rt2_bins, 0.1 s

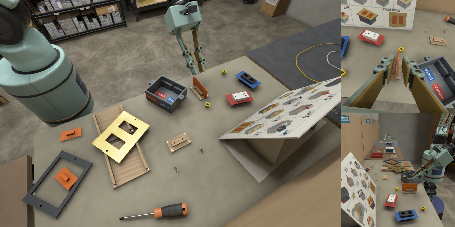R 633 -372 120, 0 -71 -71, -100 0 0, 23. Base. Camera 287 -812 570, 25 52 -82, 89 -46 -1

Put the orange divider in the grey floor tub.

0 128 123 125 128 128 128 222 128 128 128
